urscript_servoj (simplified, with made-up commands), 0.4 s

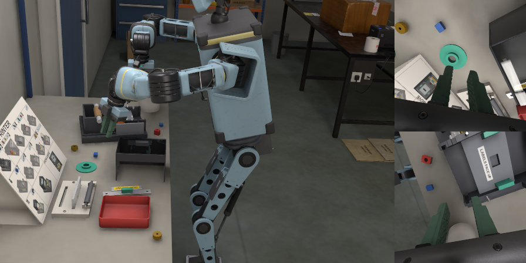R joints 103 33 -89 122 89 -91 -4, 361 -104 199, 0 0 -100, 100 5 0, 34. L joints 112 50 -111 115 71 -71 -64, 474 245 145, 28 6 -96, -69 70 -16, 23. Torso joints 489. Base. Camera 283 1873 959, -9 -89 -44, -100 6 7
right: servoj([1.7975, 0.5812, -1.5556, 2.1253, 1.5515, -1.5858, -0.0729])
right: rq_move(177)
left: servoj([1.9542, 0.8693, -1.9438, 2.0148, 1.2317, -1.2328, -1.1157])
left: rq_move(202)
set_torso([0.489])
set_base([0.000, 0.000, 0.0000])

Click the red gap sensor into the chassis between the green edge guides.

right: servoj([1.7564, 0.4576, -1.6096, 2.2104, 1.4838, -1.5518, -0.5150])
left: servoj([1.9636, 1.0665, -1.9435, 1.8521, 1.3938, -1.2127, -1.2713])
set_base([0.000, 0.000, -0.0001])
